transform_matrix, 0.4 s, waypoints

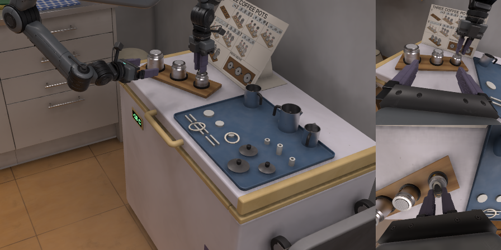R 366 -164 97, 0 -1 -100, -56 -83 1, 20. L 264 21 119, 84 -49 -23, -51 -86 0, 94. Base. Camera -1231 -519 951, 80 20 -57, 26 -97 3
right matrix: 0.828 -0.560 -0.002 0.366 -0.560 -0.828 -0.009 -0.164 0.003 0.008 -1.000 0.097; gripper: 0.020
left matrix: 0.195 -0.507 0.839 0.264 -0.112 -0.862 -0.495 0.021 0.974 0.002 -0.225 0.119; gripper: 0.094
base: 0.000 0.000 0.000

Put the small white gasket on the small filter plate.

right matrix: 0.828 -0.561 -0.002 0.366 -0.561 -0.828 -0.006 -0.164 0.002 0.006 -1.000 0.086; gripper: 0.014
left matrix: 0.198 -0.507 0.839 0.264 -0.113 -0.862 -0.494 0.021 0.974 0.003 -0.228 0.120
